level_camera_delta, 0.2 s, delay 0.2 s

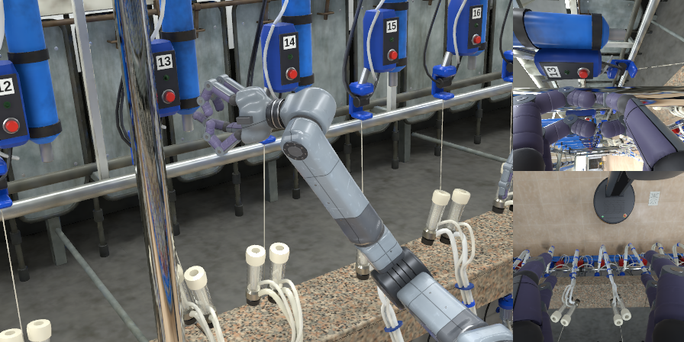R 624 573 1369, 0 100 0, -85 0 -52, 151, tips 22 -87 176, 22 87 176, -22 87 176, -22 -87 176. L -141 334 1293, -87 10 49, 8 100 -5, 0, tips 0 0 176, 22 -14 130, -22 -13 130, -22 13 130. Camera 2112, -2 34 94, 100 6 0

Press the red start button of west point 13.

R500500500 L476483513t500501500i500500500m500500500r500500500
